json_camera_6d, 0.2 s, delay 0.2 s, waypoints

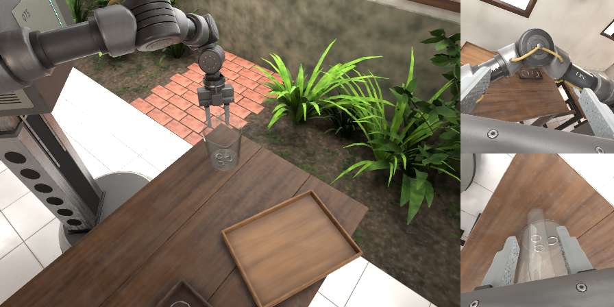R -39 -103 979, 7 84 54, 99 -14 9, 48. L -233 -489 692, 27 88 -38, -90 9 -43, 110. Camera 768, -3 -65 -76
{"right": {"position": [-0.039, -0.103, 0.979], "rotation": [-0.155, -0.522, 0.839, 0.985, -0.144, 0.093], "gripper": 0.048}, "left": {"position": [-0.233, -0.489, 0.692], "rotation": [0.348, -0.457, -0.819, -0.896, 0.093, -0.433], "gripper": 0.110}}

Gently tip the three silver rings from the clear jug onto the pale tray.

{"right": {"position": [-0.039, -0.095, 0.985], "rotation": [-0.154, -0.523, 0.838, 0.985, -0.145, 0.091], "gripper": 0.048}, "left": {"position": [-0.233, -0.489, 0.691], "rotation": [0.348, -0.457, -0.819, -0.897, 0.093, -0.433], "gripper": 0.110}}
